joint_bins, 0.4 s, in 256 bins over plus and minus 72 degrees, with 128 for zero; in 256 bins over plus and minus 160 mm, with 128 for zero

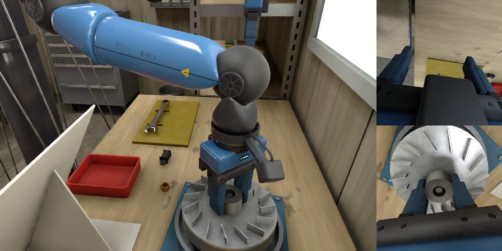R joints 18 29 53 0 -82 -148, 574 -375 91, 0 0 -100, -76 -64 0, 42. L joints -5 33 77 0 -109 5, 618 164 253, 0 0 -100, 0 -100 0, 94. Torso joints 830. Base. Camera 562 -695 424, -15 85 -50, 99 16 -2

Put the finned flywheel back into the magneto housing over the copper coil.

128 130 119 128 135 128 88 128 128 128 128 128 128 255 128 128 128 128
